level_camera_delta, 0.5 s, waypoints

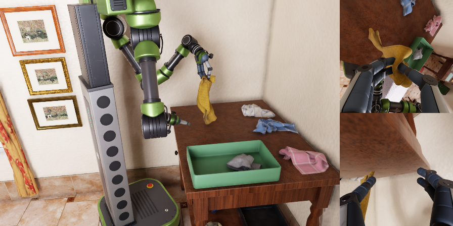R 24 718 1352, 41 56 72, -87 0 49, 89, tips 0 -54 145, 12 52 147, -12 53 146. L 184 453 1369, 23 90 -36, 47 -43 -77, 3, tips 0 10 142, 12 -10 144, -12 -9 144. Base. Camera 1542, -2 43 90, 100 5 0

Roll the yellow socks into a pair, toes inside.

R500500500500500500499t500500501i500500500m500500501 L530447436495495497497t500477487i500519491m500518491 B500500500
